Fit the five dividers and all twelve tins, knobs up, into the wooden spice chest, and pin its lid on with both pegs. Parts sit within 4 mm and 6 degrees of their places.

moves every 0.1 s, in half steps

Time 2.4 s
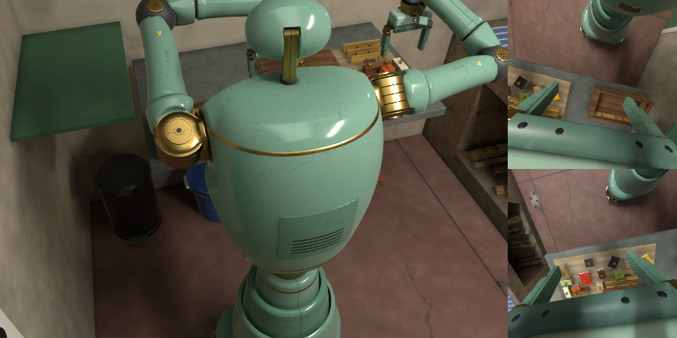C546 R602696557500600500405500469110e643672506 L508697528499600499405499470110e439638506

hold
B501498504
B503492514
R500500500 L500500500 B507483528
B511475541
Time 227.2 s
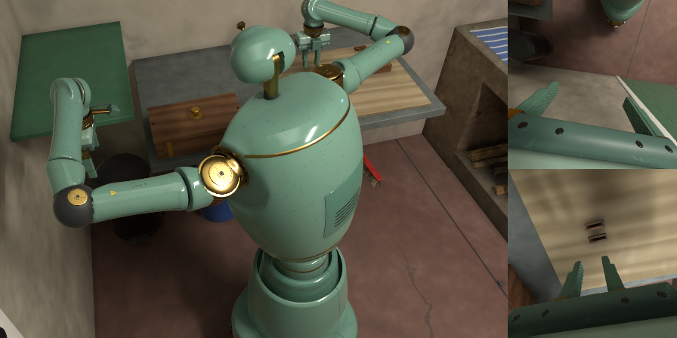C546 R545747617500600499597500526032e608704586 L388726476500600499519499402110e403692408

R603498555
R601500552e531510456
R603500555e522518467
R603500555
R603500555
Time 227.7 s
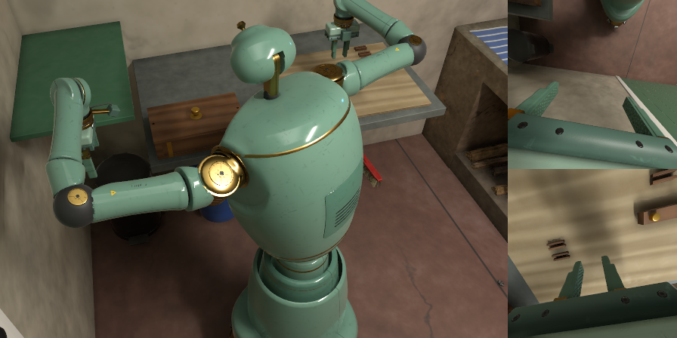C546 R572747631500600499597500526032e615706575 L388726476500600499519499402110e403692408

R601500552502502500500
R601504554
R599514554e495524510
R595526552e493528514
R579544543e493532512
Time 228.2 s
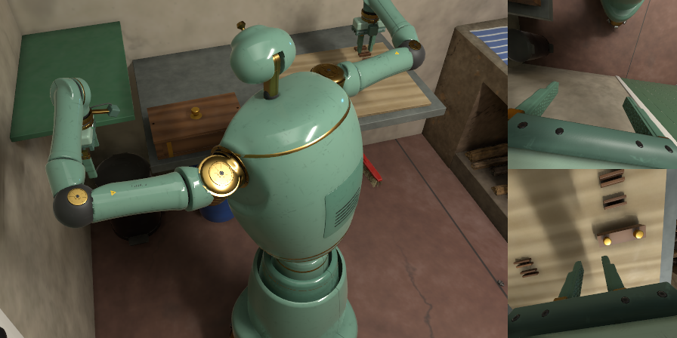C546 R597750644499600499597501525032e615710575 L388726476500600499519499402110e403692408

R560556534e493528510
R533552520e493528510
R511536509e498518502
R500518502
R500506500
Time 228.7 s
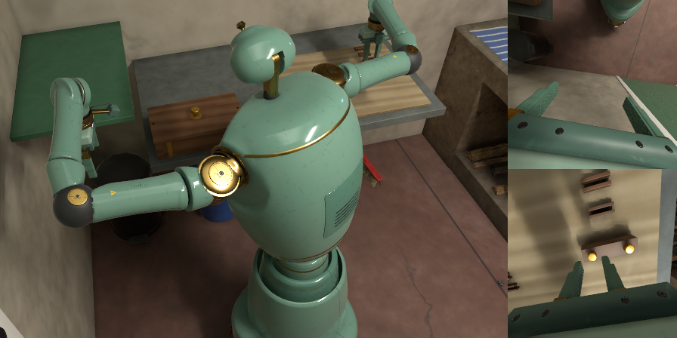C546 R603760648500600500597500525032e614716577 L388726476500600499519499402110e403692408

hold
hold
R498518502
R498536502
R500540502
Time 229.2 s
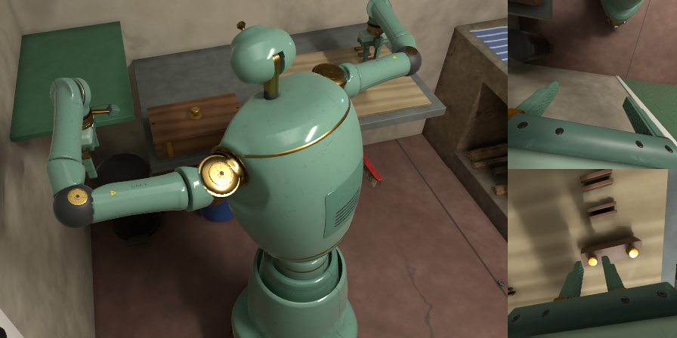C546 R603765648500600500597500525032e614717577 L388726476500600499519499402110e403692408

R500532500
R500518498
R500506500
hold
R500500500500500502468
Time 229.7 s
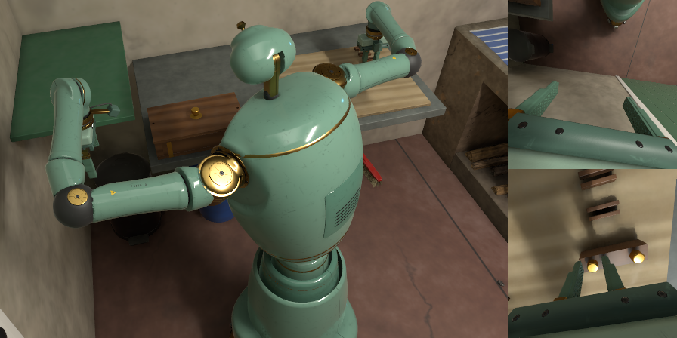C546 R603769648500600500597500525032e614718576 L388726476500600499519499402110e403692408

hold
hold
hold
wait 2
R500478500
R500452498
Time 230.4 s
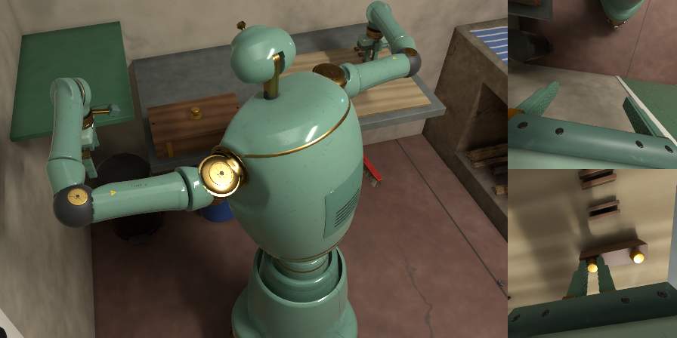C546 R603767648499600500597501525017e614718576 L388726476500600499519499402110e403692408

R496422496e500478502
R486404493e498472506
R461406481
R436418468
R417442457
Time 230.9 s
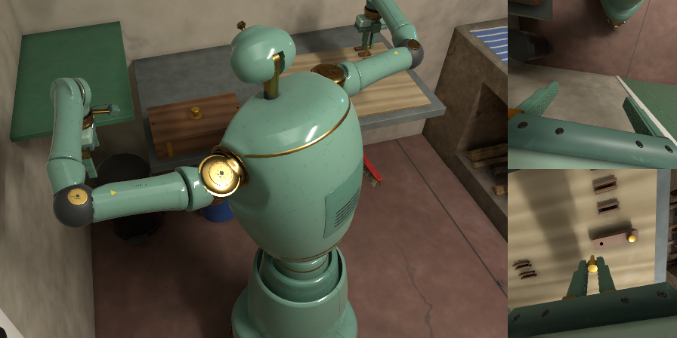C546 R596746645500600501597500525017e615709576 L388726476500600499519499402110e403692408

R403466452500498500500
R395486449e500484498
R395494447e496490506
R393498445e491488513
R393500445e487488521
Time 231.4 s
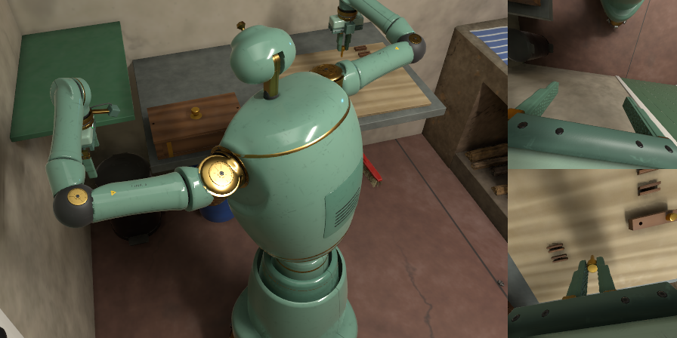C546 R570741632500600501597499526017e614704577 L388726476500600499519499402110e403692408

R393500445e480490531
R393500447e473494540
R393500447
R395500447498498502500
R393500445
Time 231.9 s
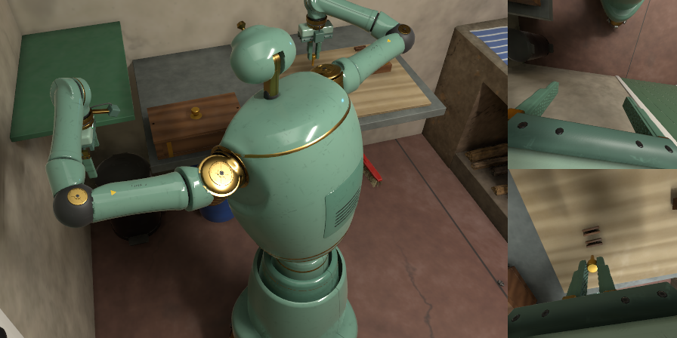C546 R542741618500600501596500527017e606702588 L388726476500600499519499402110e403692408

R395500445
R393500447
R393500447
R395500447
R393500445e378530562
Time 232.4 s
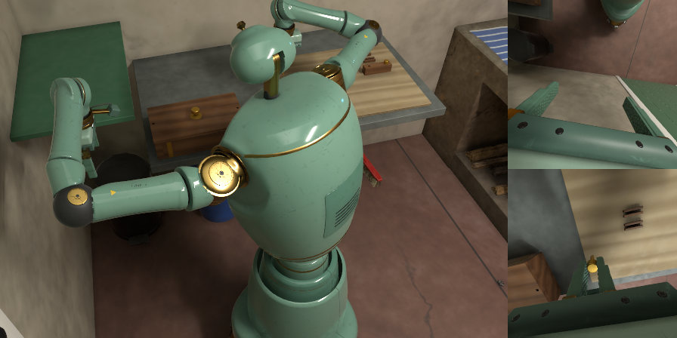C546 R515741604500600500596500527017e584710607 L388726476500600499519499402110e403692408

R393500445e379504548
R395498445e382480535
R395498445500498502500e382478525
R395498447
R393500447
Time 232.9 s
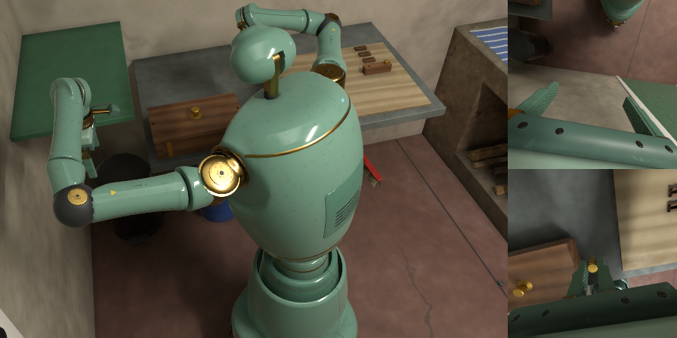C546 R488741590500600501596499528017e552708615 L388726476500600499519499402110e403691408

R395500447
R395498447
R395498447
R395500447
R395500449
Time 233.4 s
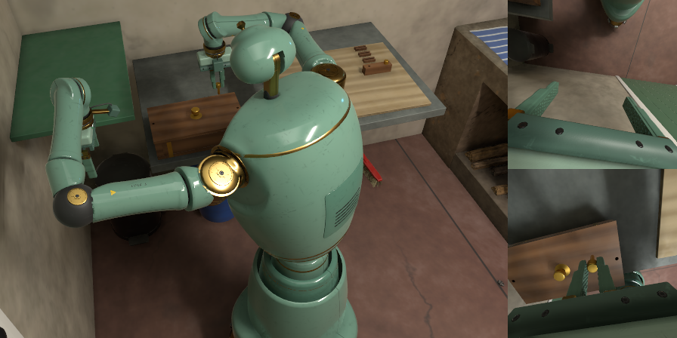C546 R460741576501600501596499528017e521706611 L388726476500600499519499402110e403691408

R395500447498500502500
R395500447e401506446
R395500449e402508436
R395500449e408508428
R395502449502498502500
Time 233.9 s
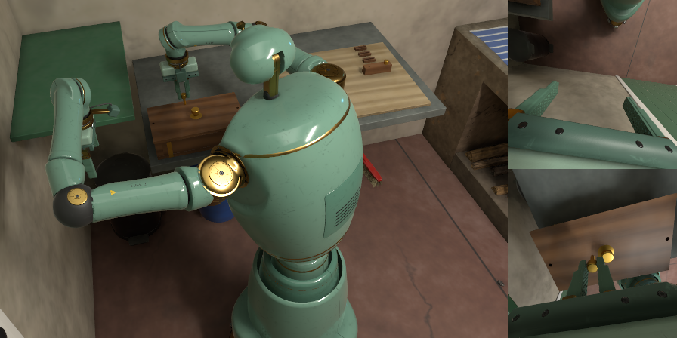C546 R433741563501600500596499528017e494706595 L388726476500600499519499402110e403692408

R397508449
R407518456
R418526463
R447530477
R475530490
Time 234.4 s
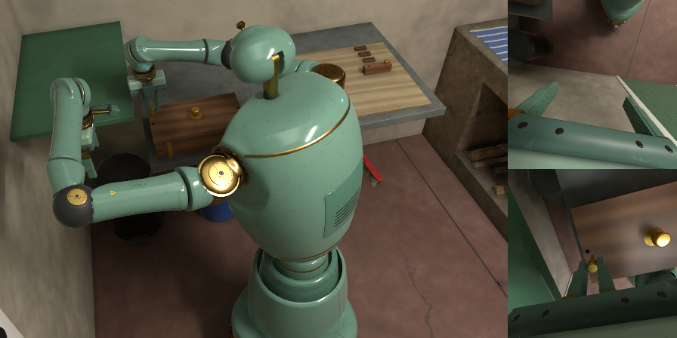C546 R411746551501600501596499529017e477708574 L388726476500600499519499402110e403692408

R492520501
hold
R500500502
hold
hold
R500508502506500502500
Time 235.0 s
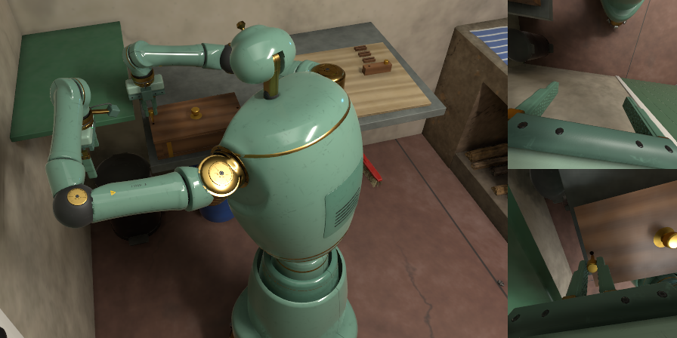C546 R410749551500600501596500529017e477710573 L388726476500600499519499402110e403692408

R498516502512500505500
R498518502510500505500
R500516500
R502514502
R504514502
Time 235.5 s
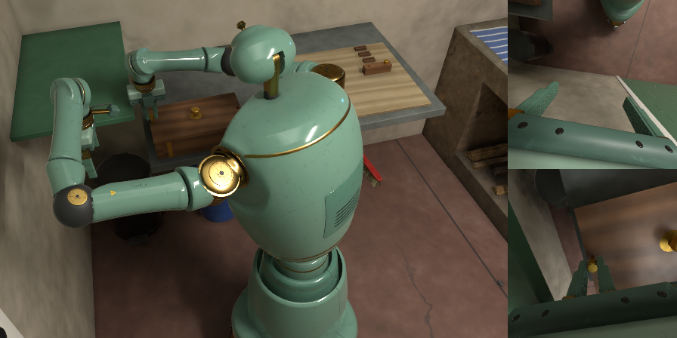C546 R409753552497600506596501529017e477713574 L388726476500600499519499402110e403692408

R504512502
R502512500
R502510500
hold
hold
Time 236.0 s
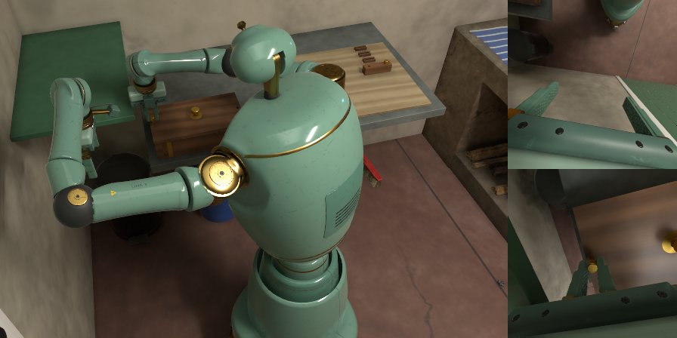C546 R410754552497600506596501529017e478714574 L388726476500600499519499402110e403692408

R502494500
R502480500
R500468500
R502468500
R502480498
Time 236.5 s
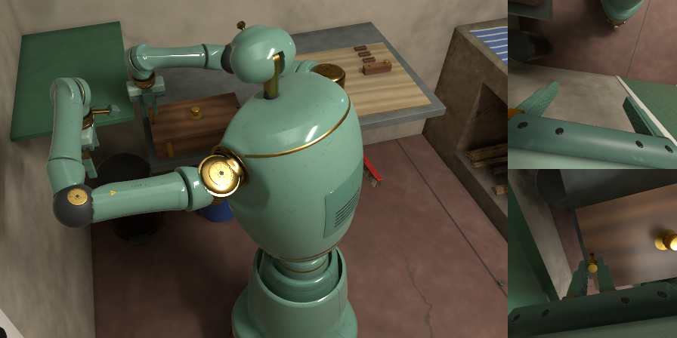C546 R410749552497600506596501529017e477711574 L388726476500600499519499402110e403692408

hold
hold
hold
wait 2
R500506502500502500500
R498516504
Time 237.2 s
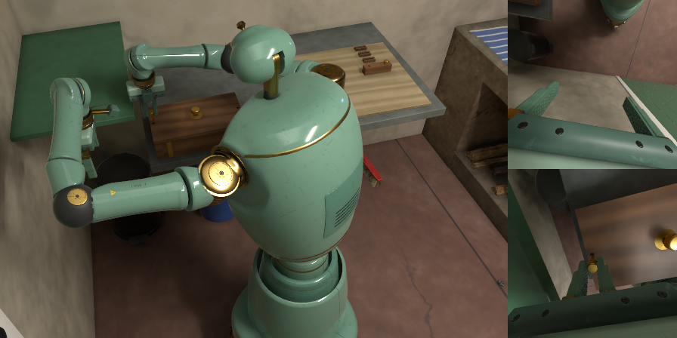C546 R410750552498600506596501529017e477710574 L388726476500600499519499402110e403692408

R498518502500502500500
R500514500
R504512500
R504516500
R504522502
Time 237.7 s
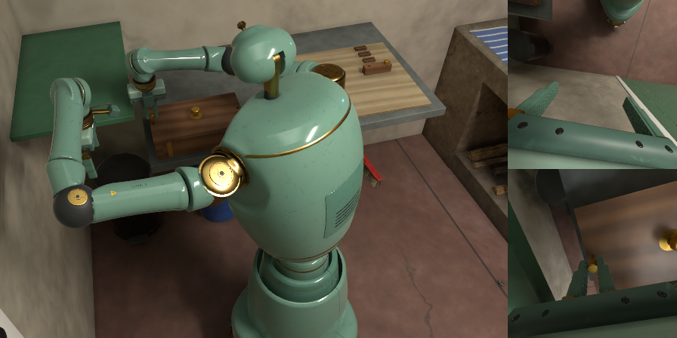C546 R410752552497600506596501528017e478712574 L388726476500600499519499402110e403691408

R504526504
R502524506
hold
R502514506
hold
R502512506
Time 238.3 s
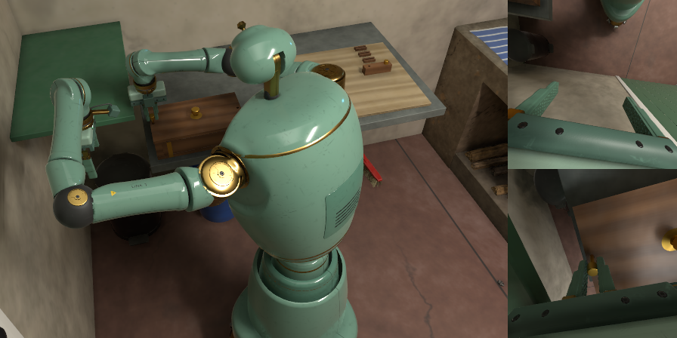C546 R410754551497600506596502528017e478714574 L388726476500600499519499402110e403692408

R502498506
R502484506
R502472504
R502470498
R502480498
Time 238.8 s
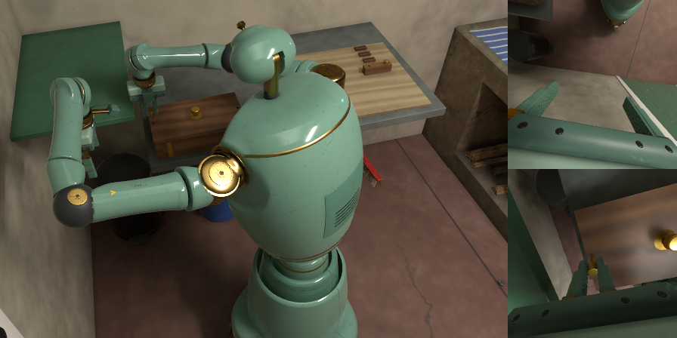C546 R410749552497600506596501528017e478710574 L388726476500600499519499402110e403692409

hold
hold
hold
R500496498490500497500
R500498498480500495500
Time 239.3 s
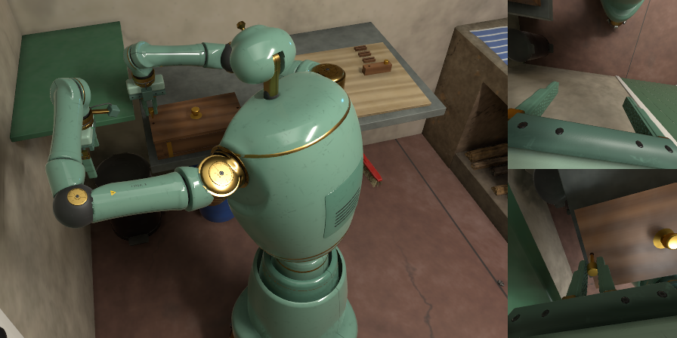C546 R410748552499600502596501528017e477710574 L388726476500600499519499402110e403692408

R502502500476500494500
R502504498480500495500
R502502498488500497500
hold
hold
hold
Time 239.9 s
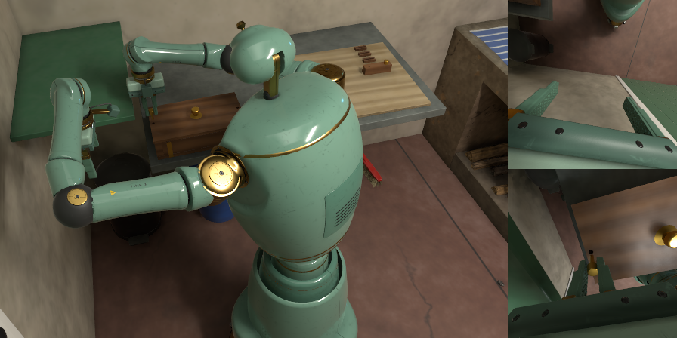C546 R410749552502599490596501528017e478711574 L388726476500600499519499402110e403692408

R500508500496500498500
R498518500492500496500
R498520498
R500516500
R504512500
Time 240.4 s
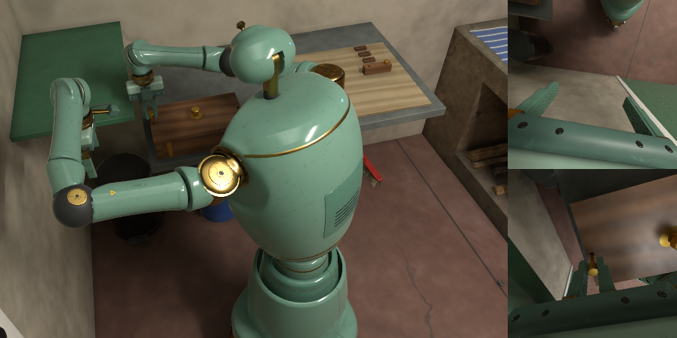C546 R409753552504599487596500528017e477713573 L388726476500600499519499402110e403692408

R506512500
R504512500
R502514500
R502508500
hold
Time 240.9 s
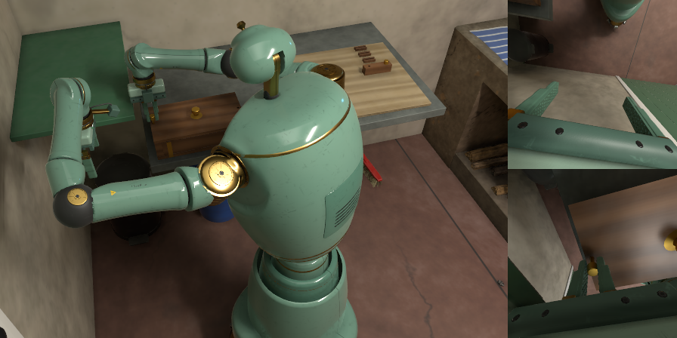C546 R410755552503599487596501528017e478715574 L388726476500600499519499402110e403692408

hold
R504488500
R504472500
R502464498
R502468498
R500480498
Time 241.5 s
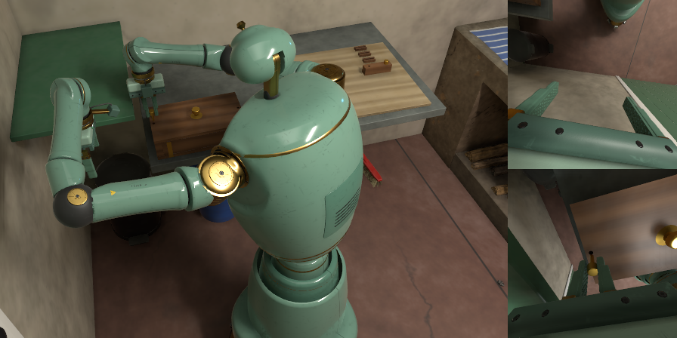C546 R410750552504599487596500528017e477712574 L388726476500600499519499402110e403692408

hold
hold
hold
R502506500496498498500
R500512502494498498500
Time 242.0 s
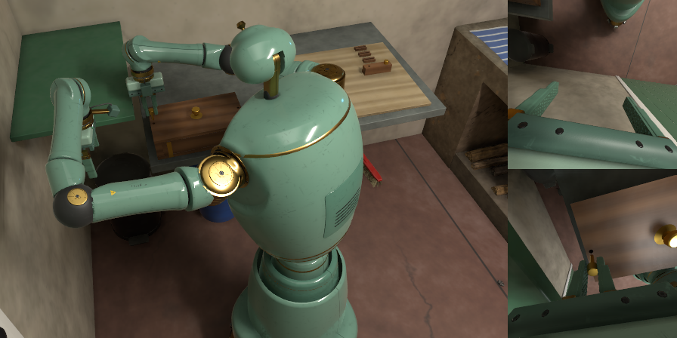C546 R410750552505599485596499529017e477711573 L388726476500600499519499402110e403692408

R500516502492500496500
R500514500494500496500
hold
hold
hold
hold
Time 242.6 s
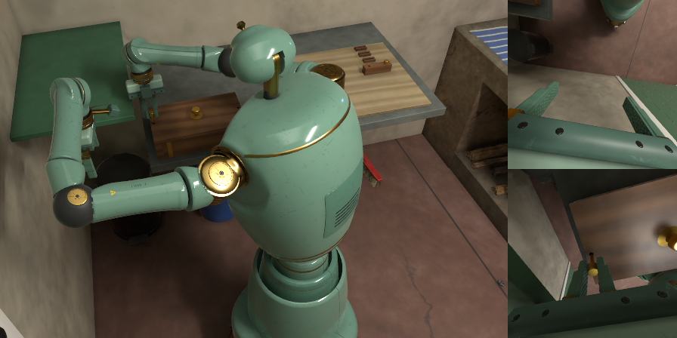C546 R410752552507598482596498529017e476713572 L388726476500600499519499402110e403692408

R500502500
R500504500498500500500
R502508498
R502508498
R502510500
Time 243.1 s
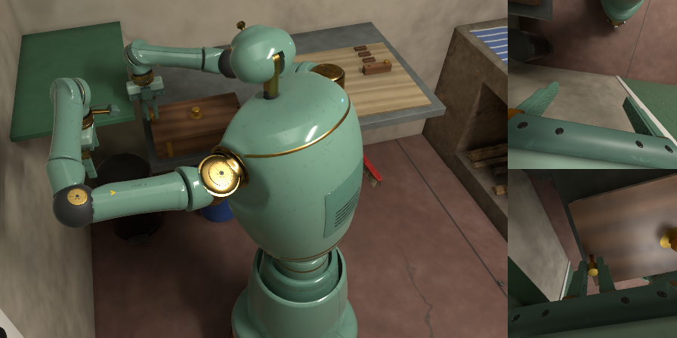C546 R410754552507598481596498529017e476714572 L388726476500600499519499402110e403692408

R502508498
R502506498
hold
hold
R502498500
R502490500
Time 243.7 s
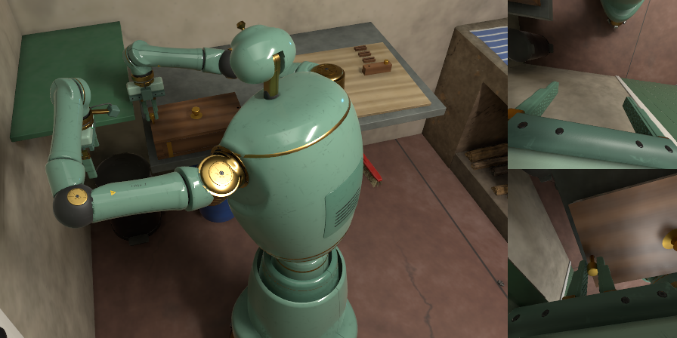C546 R410755552506598481596499529017e477714572 L388726476500600499519499402110e403692408

R500482500
R500480498500502500500
R502486498500508502500
R502494500500516500500
R502498500500524500500
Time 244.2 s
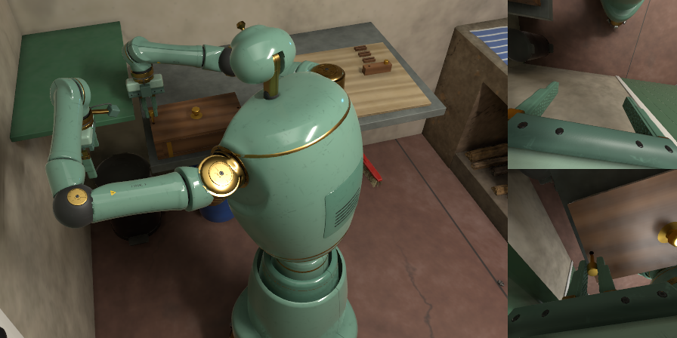C546 R410752552506598481597499523017e477712573 L388726476500600499519499402110e403692408

R502498500500530500500
R502498500500534500500
R502496500500536500500
R500496500500536500500
R502498500500536500500
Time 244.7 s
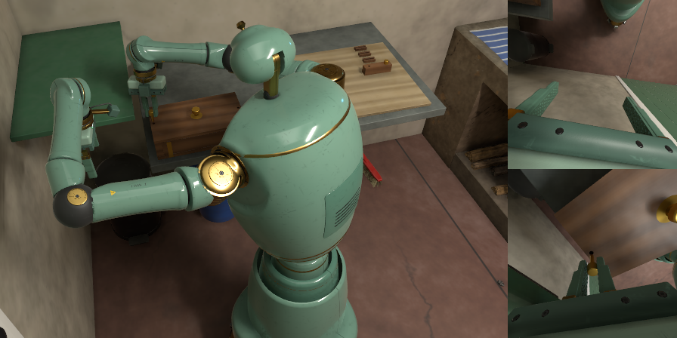C546 R410751552500598480600499493017e479713577 L388726476500600499519499402110e403692408

R502498500500536500500
R502498500498536500500
R500498498498534500500
R500498500500536500500
R502498498500536500500
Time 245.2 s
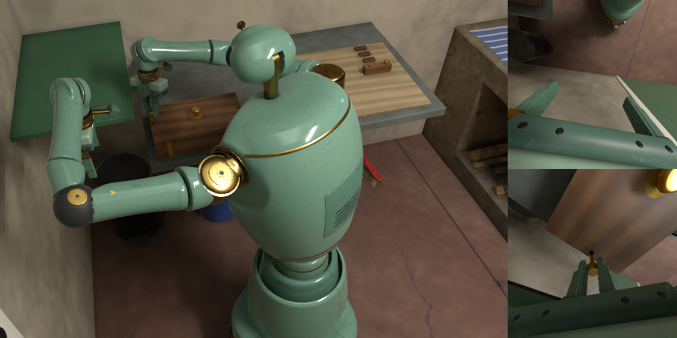C546 R410751552494598481592499461017e482712581 L388726476500600499519499402110e403692408

R502498498500536500500
R502498500500536500500
R500498500500536500500
R502500500500536500500
R502500500500536500500
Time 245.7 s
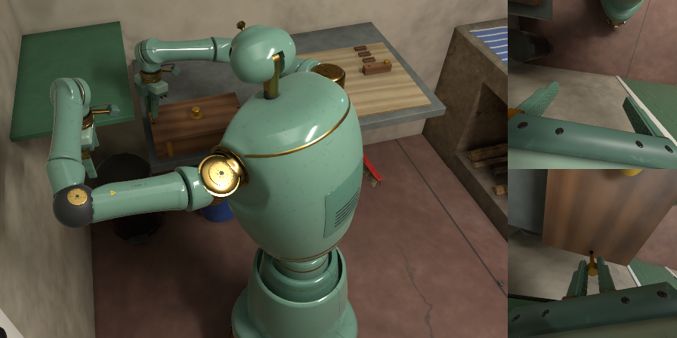C546 R410751552488598484574499433017e484711584 L388726476500600499519499402110e403692408

R502500498500536500500
R500500498500536500500
R500500500500536500500
R502500500500536500500
R502500500500536500500
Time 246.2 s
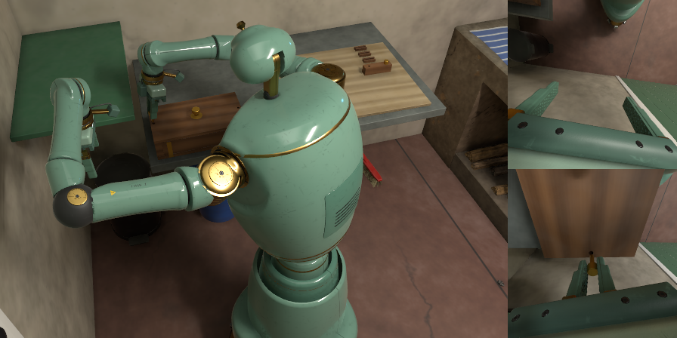C546 R410752552483598489549499413017e485709586 L388726476500600499519499402110e403692408

R502500500500534500500
R500500500500526500500
R500500498500520500500
hold
R502498498
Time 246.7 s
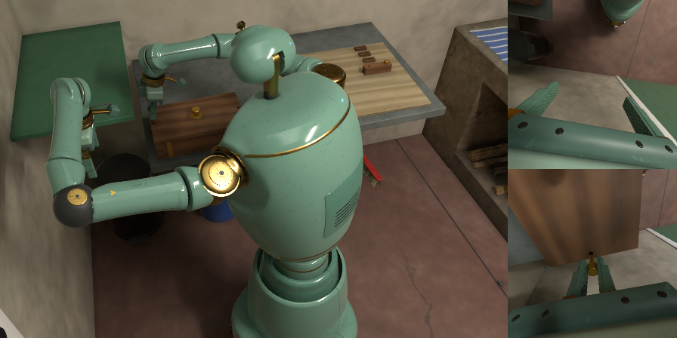C546 R410752552481598493529499404017e485707586 L388726476500600499519499402110e403692408

R502498500500500500500
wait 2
R502502500
R502504502
R502508502
R502510500
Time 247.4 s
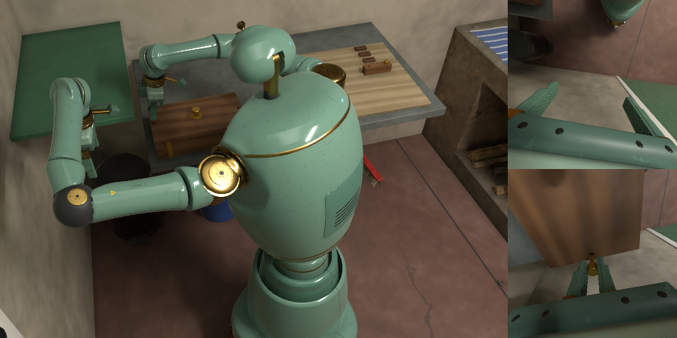C546 R410753552481598493529499404017e486708586 L388726476500600499519499402110e403692408

R502512498
R502512498
R502514498
R502514498
R500514500
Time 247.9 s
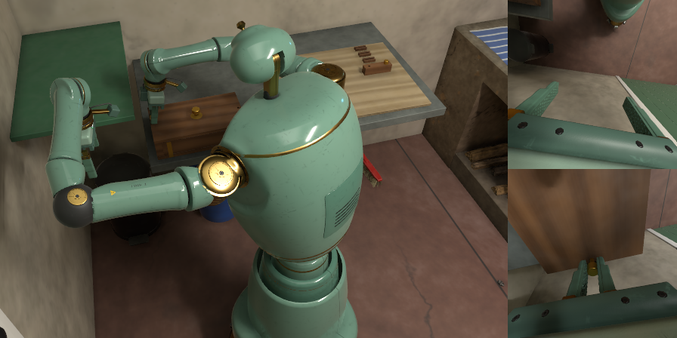C546 R410757552481598493529499404017e486710587 L388726476500600499519499402110e403692408

R500514500
hold
hold
R502498500
hold
R502498500500500500515
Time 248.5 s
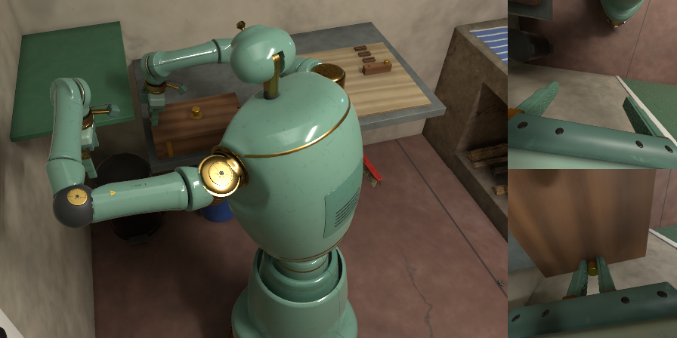C546 R410759552481598493529499404017e486711587 L388726476500600499519499402110e403692408

R502498500500500500512
hold
hold
hold
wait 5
R502490498
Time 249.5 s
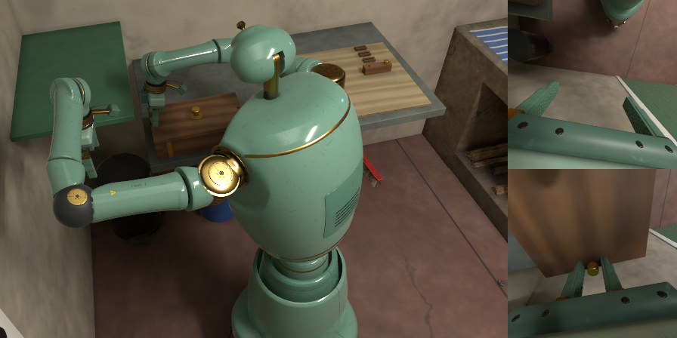C546 R410759552481598493529499404029e486711587 L388726476500600499519499402110e403692408

R502480498500500500471
hold
hold
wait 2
R500502500
R500506500
